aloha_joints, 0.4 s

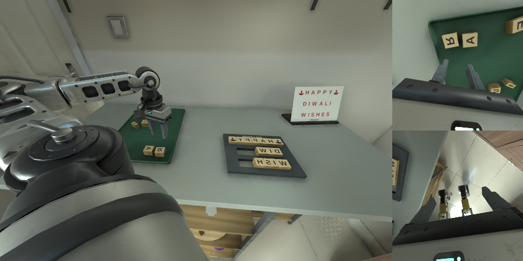R joints 103 36 -80 108 -74 104 -105, 387 -116 184, 0 0 -100, 0 -100 0, 110. L joints 86 115 -83 124 -87 91 -144, 229 477 67, 0 0 -100, -46 89 0, 44. Torso joints 343. Base. Head 52 37. Camera 94 68 390, 49 63 -61, 79 -62 0
[1.502, 2.014, -1.455, 2.159, -1.516, 1.596, -2.521, 0.40, 1.804, 0.622, -1.390, 1.877, -1.286, 1.809, -1.831, 1.00, 0.343, 0.000, 0.000, 0.000, 0.907, 0.651]

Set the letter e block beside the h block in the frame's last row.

[1.528, 2.399, -1.506, 2.190, -1.527, 1.579, -2.479, 0.40, 1.800, 0.623, -1.393, 1.881, -1.291, 1.805, -1.830, 1.00, 0.346, 0.000, 0.000, 0.000, 0.906, 0.651]
